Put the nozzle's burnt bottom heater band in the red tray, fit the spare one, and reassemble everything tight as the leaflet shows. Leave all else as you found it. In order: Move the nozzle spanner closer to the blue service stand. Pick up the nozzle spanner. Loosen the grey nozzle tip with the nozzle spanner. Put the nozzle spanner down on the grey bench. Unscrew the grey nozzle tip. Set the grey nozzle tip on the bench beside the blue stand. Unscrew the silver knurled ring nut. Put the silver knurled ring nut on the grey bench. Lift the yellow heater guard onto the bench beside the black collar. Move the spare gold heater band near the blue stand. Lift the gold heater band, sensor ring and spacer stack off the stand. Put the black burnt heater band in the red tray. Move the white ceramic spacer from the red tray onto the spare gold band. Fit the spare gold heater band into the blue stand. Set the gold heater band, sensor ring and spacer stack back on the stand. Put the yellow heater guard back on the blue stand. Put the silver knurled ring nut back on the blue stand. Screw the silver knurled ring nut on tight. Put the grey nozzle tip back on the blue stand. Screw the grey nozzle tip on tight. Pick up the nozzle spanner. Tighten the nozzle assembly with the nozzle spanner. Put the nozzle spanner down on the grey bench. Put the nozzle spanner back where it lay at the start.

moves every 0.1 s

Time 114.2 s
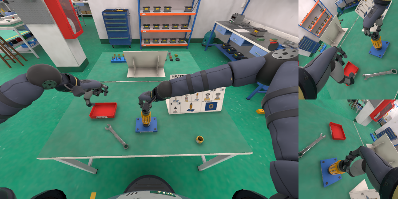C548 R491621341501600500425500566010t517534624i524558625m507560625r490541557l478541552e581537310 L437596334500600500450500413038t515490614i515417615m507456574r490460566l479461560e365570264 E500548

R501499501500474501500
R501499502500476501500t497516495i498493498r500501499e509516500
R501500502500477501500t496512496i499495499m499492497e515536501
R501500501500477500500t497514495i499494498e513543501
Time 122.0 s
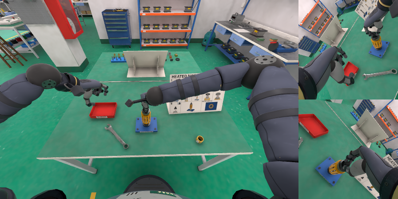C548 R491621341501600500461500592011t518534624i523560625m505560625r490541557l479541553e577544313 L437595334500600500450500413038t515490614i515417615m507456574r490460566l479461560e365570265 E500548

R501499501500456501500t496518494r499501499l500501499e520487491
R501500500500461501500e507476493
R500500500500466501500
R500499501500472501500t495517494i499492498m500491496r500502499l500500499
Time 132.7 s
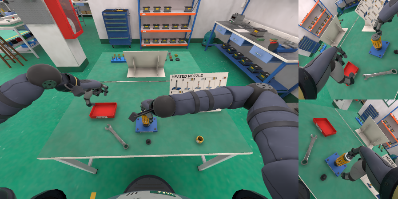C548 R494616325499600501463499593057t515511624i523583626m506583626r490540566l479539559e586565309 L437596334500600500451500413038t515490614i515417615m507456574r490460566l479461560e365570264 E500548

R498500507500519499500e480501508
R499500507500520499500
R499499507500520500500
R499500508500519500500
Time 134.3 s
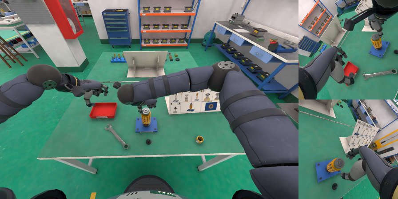C548 R492616338500600500570500572057t515511624i523583626m506583626r490540566l479539559e553550317 L437595334500600500450500413038t515490614i515417615m507456574r490460566l479461560e365569264 E500548

R499500508500519500500e482489499 Le500501500
R499499508500518500500e486494499
R499499507500516500500
R499501504500512500500
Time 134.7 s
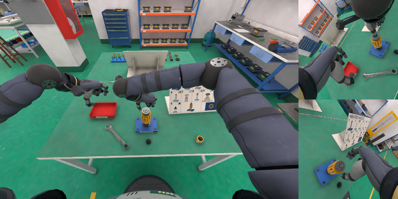C548 R492616341500600500586500552057t515511624i523583626m506583626r490540566l479539559e547548317 L437595334500600500451500413038t515490614i515417615m507456574r490460566l479461560e365570265 E500548

R500499503500508500500e497508500
R500500501500504500500
hold
R500500500
hold
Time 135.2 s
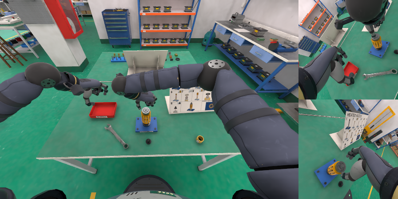C548 R491615341500600500588500547057t515511624i523583626m506583626r490540566l479539559e545549317 L437594334500600500451500413038t515490614i515417615m507456574r490460566l479461560e365570265 E500548

hold
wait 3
R500508500t500504500i500499500m500498499
R500516500t500510500i500496500m500495499r500500498l500500499e500516501
R500518500t500504500i500499500m500498500r500500499l500500501e501522500 Le500499499
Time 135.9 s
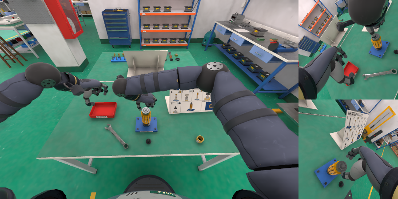C548 R491619342500600500588500547052t515515624i523581626m506581625r490540566l479539559e545552317 L437595334500600500450500413038t515490614i515417615m507456574r490460566l479461560e365570265 E500548

R501515500t500498500i500499500r500500501l500500501e500518500
R501513500r500500501e499512500
R500511500 Le499498499
R500510500e500510499
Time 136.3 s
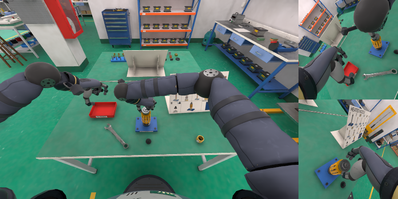C548 R492624342500600500588500547053t515513624i523581626m506580625r490540566l479539560e545557317 L437594334500600500450500413038t515490614i515417615m507456574r490460566l479461560e365570265 E500548

R500509499e500513499
R501507499
hold
hold
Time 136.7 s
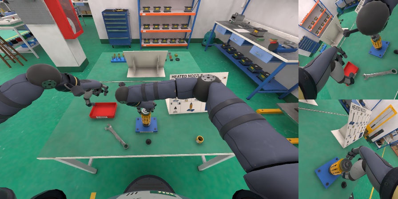C548 R492628342500600500588500547053t515513624i523581626m506580625r490540566l479539560e545562316 L437595334500600500451500413038t515490614i515417615m507456574r490460566l479461560e365570264 E500548

Rt500505500i500496500m500496500
Rt500511500i500489500m500489500
Rt500508499i500496499m500496499r500500499l500500499
Rt501518497i500493499m500493498r500500497l500500497
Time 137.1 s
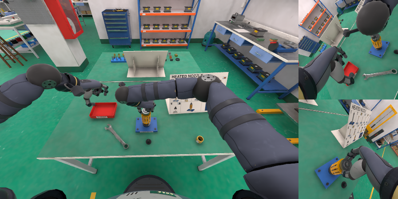C548 R492628342500600500588500547043t515517624i524575625m506575625r490540565l479539559e546562317 L437595334500600500450500413038t515490614i515417615m507456574r490460566l479461560e365570265 E500548

Rt502529492i499489497m500489495l501500497
Rt502530492i499487498m500487496r500500497
R501500500500497500500t502532491i498485497m499485496r500500497l501501498
R501500500500479500500l501500498
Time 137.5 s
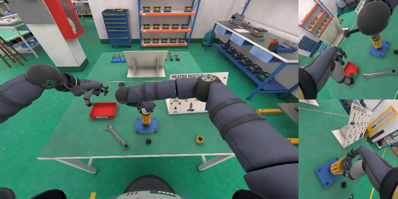C548 R492628341500600500586500552040t516519624i523574625m506574625r490540562l479540556e546562317 L437595334500600500450500413038t515490614i515417615m507456574r490460566l479461560e365570265 E500548

R501500501500459500500r500500497l500500498
R501500501500448500500i499484496r500500497l500500498e536479502
R500500502500445501500t495532490m502488496l500500498 Le500499500
R498499502500445500500t492532490m502490496r500501498l500501498
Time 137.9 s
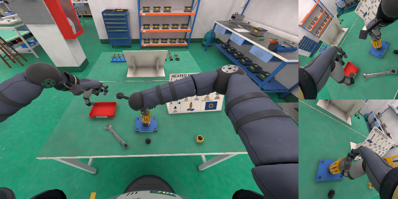C548 R492627342500600500529500596039t521519625i522575625m505571625r490540559l479540553e558554317 L437595334500600501451500413038t515490614i515417615m507456574r490460566l479461560e364571265 E500548

R497500502500445500500t491532490r500501498l500501498
R498500500500445501500e543487491
R500499500500446501500
R501500500500448501500t504531491i499486497m500486496r499501499l500501499
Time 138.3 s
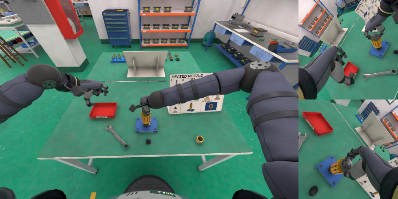C548 R491628341501600500453500588039t511520624i524574625m506574625r490541557l479541552e576548314 L437595334500600500450500413038t515490614i515417615m507456574r490460566l479461560e364570265 E500548

R501500500500451501500e521480491
R501500500500461501500
R500500500500473501500i498485497r500502499e493473498
R500500500499479500500
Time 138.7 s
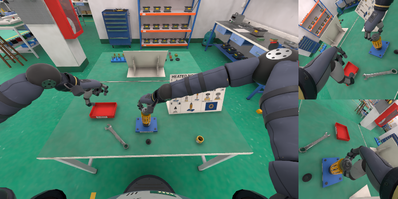C548 R492627341500600500415500553039t513520624i524574625m506574625r490542556l478542551e579539311 L437595334500600500451500413038t515490614i515417615m507456574r490460566l479461560e365570264 E500548

R500500500499481500500t504529491i498486497
R500500501500482500500t503522495i498489498m500490497e499499500
R500500500501482500500
R500500500500478500500t503524494m500490497e524547500
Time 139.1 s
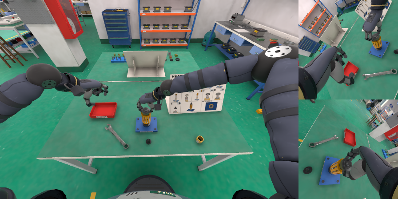C548 R492627342500600500404500528040t514519624i524574625m506574625r490543556l478542551e578537311 L437595334500600500450500413038t515490614i515417615m507456574r490460566l479461560e365570265 E500548

R500500500500473500500t502523495e522558499
R500500500500471501500t502525494e511557498
R500500500500467500500t501523495m501491498e498551499
R500500500500458500500
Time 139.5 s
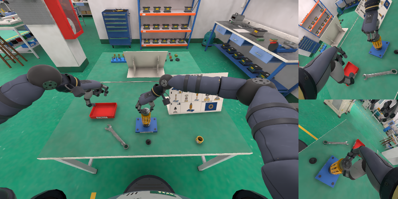C548 R491628342500600500401500483040t515520624i524575625m506574625r490543556l478542551e583561311 L437596334500600500450500413038t515490614i515417615m507456574r490460566l479461560e364570264 E500548

R500500500500450500500t502524494m500490497
R500500499500446500500m500489497
R500500499500446500500t502525493i498487497e447503511
R500500499500446499500t502528492i498485497m500487496
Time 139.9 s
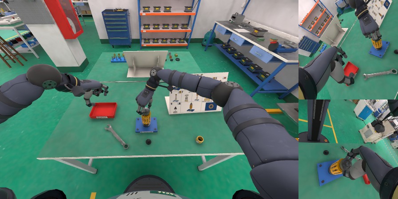C548 R491628341499600499442499419040t515520624i523575625m506574625r490543556l478542551e566568315 L437596334500600500451500413038t515490614i515417615m507456574r490460566l479461560e365570264 E500548

R501500499501446499500t503531490i498484496m500486495
R501500499501446499500e445492501
R501500499501446499500m500486496
R501500500501446499500
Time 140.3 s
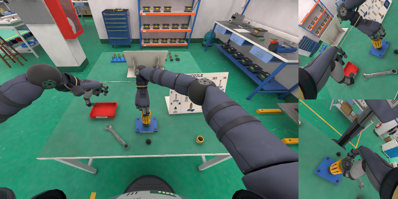C548 R491627341499600499516499401039t515519624i523574625m505573625r490543556l478542551e543565316 L437595334500600500451500413038t515490614i515417615m507456574r490460566l479461560e365570264 E500548

R501499500501454499500t501520496i499491498m500492498
R501499500501475498500t500503500i500498500m500499500e485493497
R502500500501492498500t499499500i500501500m500501500
Rt499498500i500503500m500503500
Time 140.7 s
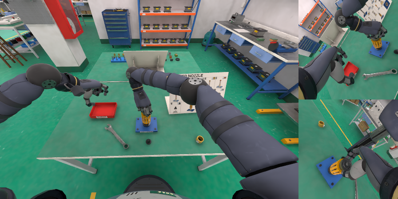C548 R492627341500600499547499412043t516517625i523575625m505574625r490543556l478542551e535564315 L437595334500600500450500413038t515490614i515417615m507456574r490460566l479461560e365570265 E500548

Rt499498500i500504500m500504500
Rt499495500i500506500m500506500r500499501l500499501
Ri500503500m501504500r500499502
Rt500497500m501503500r500498506l501498505
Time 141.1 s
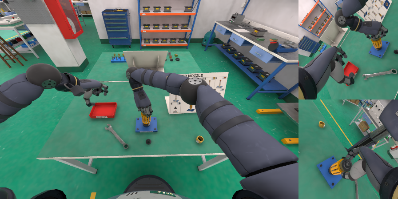C548 R492627341501600500547499412053t514512625i523580625m506580625r490542557l478541552e535563315 L437595334500600500450500413038t515490614i515417615m507456574r490460566l479461560e365570265 E500548

Rt501500500r500499504l501499504
hold
R500500500500508500500t500501500r500498503l501499503
R500500500500528500500r500498503
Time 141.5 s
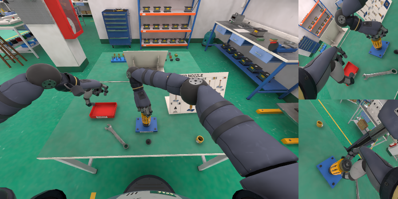C548 R492627341501600500538499408053t515512625i523580625m506581625r490540562l479539557e535564315 L437595334500600500451500413038t515490614i515417615m507456574r490460566l479461560e365570265 E500548

R501500500500545501500r500499503e531506505
R502500501500552501500r500500502l500500502
R502500501500554500500e550504503
R501500500500554500500r500501501
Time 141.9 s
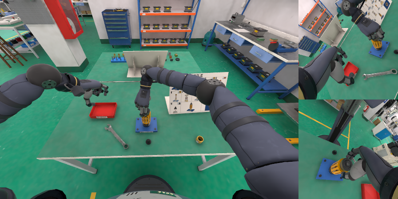C548 R492628342501600500464500407053t515513625i523580625m506581625r490539565l479539559e551566316 L437595334500600500450500413038t515490614i515417615m507456574r490460566l479461560e364570264 E500548

R500499499500554501500r500501501
R500499499500554501500e559501491
R501499499500553501500
R501499500500552501500e546489489
